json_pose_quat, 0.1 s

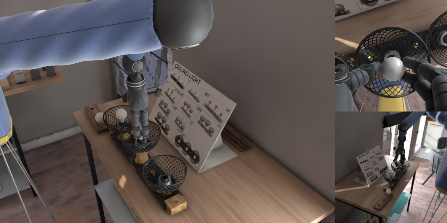R 563 -221 180, 1 1 -100, -35 -94 -1, 35, tips 0 -29 176, 15 30 178, -15 29 178. Base. Camera 179 -1085 877, 42 72 -55, 86 -51 -2
{"arm": {"position": [0.563, -0.221, 0.180], "rotation": [0.005, -0.984, 0.179, -0.002], "gripper": 0.035, "thumb": [0.000, -0.029, 0.176], "index": [0.015, 0.030, 0.178], "middle": [-0.015, 0.029, 0.178]}, "base": [0.000, 0.000, 0.000]}

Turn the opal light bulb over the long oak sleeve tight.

{"arm": {"position": [0.564, -0.222, 0.180], "rotation": [0.005, -0.929, 0.371, -0.002], "gripper": 0.020, "thumb": [0.000, -0.017, 0.173], "index": [0.015, 0.021, 0.175], "middle": [-0.015, 0.018, 0.175]}}
